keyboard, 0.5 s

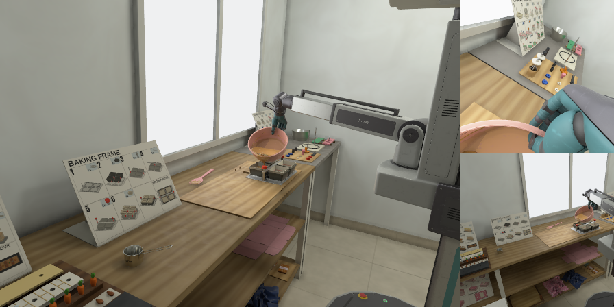R 269 341 1831, -24 97 0, 46 11 88, 3, tips 15 45 120, 21 62 121, 4 64 121, -13 61 117, -28 66 108. Base. Camera 570, 1 25 97, 100 -4 0

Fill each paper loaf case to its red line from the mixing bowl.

> d2 f6 w4 k2 e1 j1 x3
